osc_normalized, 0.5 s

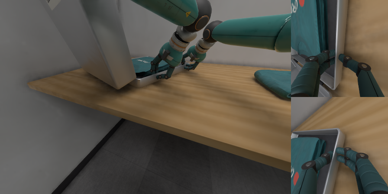R 817 -244 31, 71 5 -71, -41 -79 -47, 3, tips 0 -21 146, 12 -1 142, -12 0 143. L 638 -53 32, 44 33 -83, -59 -59 -55, 1, tips 0 5 144, 12 -13 146, -12 -12 146. Base. Head 0 30. Camera 193 1 179, 87 0 -50, 0 -100 0

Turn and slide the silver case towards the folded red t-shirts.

[0.000, 0.000, 0.000, 0.000, 0.000, 0.000, 1.00, 0.000, 0.000, 0.000, 0.000, 0.000, 0.000, 0.000, 0.000, 0.000, 0.000, 0.000, 0.000, 0.000, 0.000, 0.000, 1.00, 0.000, 0.000, 0.000, 0.000, 0.000, 0.000, 0.000, 0.000, 0.000, -0.052, 0.171, -0.075, 0.000, 0.000]
